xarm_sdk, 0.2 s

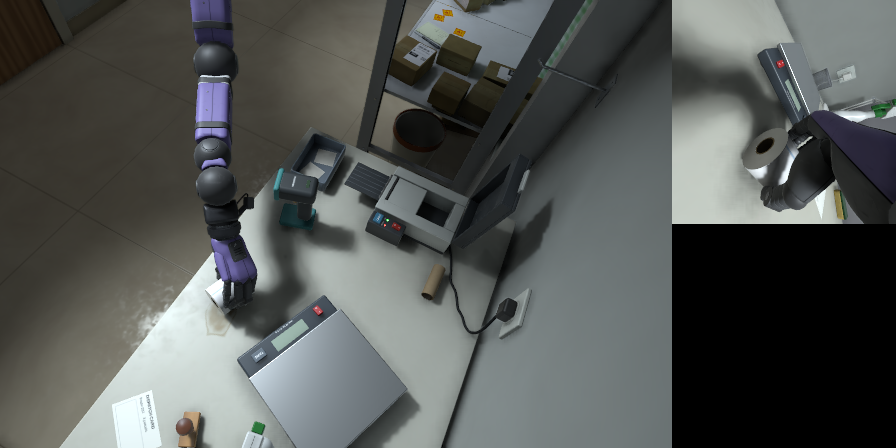R 547 387 802, 39 -14 -91, 34 94 0, 63, tips 15 7 123, 21 86 123, 4 85 123, -13 83 120, -28 79 107. Base. Camera 796 672 1676, -50 -16 -85, -46 88 10
arm.set_servo_cartesian([547.3, 387.3, 801.8, 180.0, 24.7, 160.4])
arm.set_gripper_position(579)
arm.move_thumb(15.2, 6.9, 123.1)
arm.move_index(20.7, 85.8, 122.9)
arm.move_middle(3.8, 84.8, 122.9)
arm.move_ring(-12.6, 82.9, 119.5)
arm.move_little(-27.9, 79.0, 107.0)
base.move(0.0, 0.0, 0.0)

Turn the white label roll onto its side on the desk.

arm.set_servo_cartesian([547.3, 387.3, 803.8, 180.0, 24.7, 160.4])
arm.set_gripper_position(623)
arm.move_thumb(15.2, 3.9, 123.1)
arm.move_index(20.7, 88.8, 122.9)
arm.move_middle(3.8, 87.8, 122.9)
arm.move_ring(-12.6, 85.9, 119.5)
arm.move_little(-27.9, 83.0, 106.0)
base.move(-0.1, 0.0, 0.0)
